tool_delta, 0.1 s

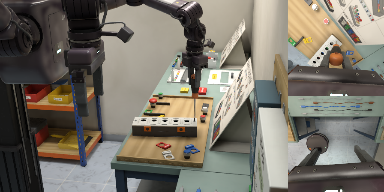R -126 284 742, 0 100 0, -15 0 -99, 110. L 182 479 1391, 0 100 1, 50 1 -87, 31. Base. Camera 711, -1 35 94, 100 4 0

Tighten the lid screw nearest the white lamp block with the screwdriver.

R500500500 L500502500499499442491 B500500500
